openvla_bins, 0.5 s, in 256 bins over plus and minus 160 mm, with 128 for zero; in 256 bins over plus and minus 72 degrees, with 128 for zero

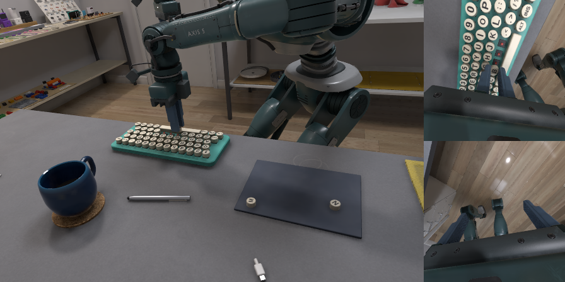R -135 -333 950, 10 85 52, -41 -44 80, 110. L -87 -42 717, 11 85 52, 35 -52 78, 15. Base. Camera 385, -10 -85 -52

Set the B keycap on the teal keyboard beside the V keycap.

128 128 128 128 128 128 255 125 128 131 128 128 128 0 128 128 128
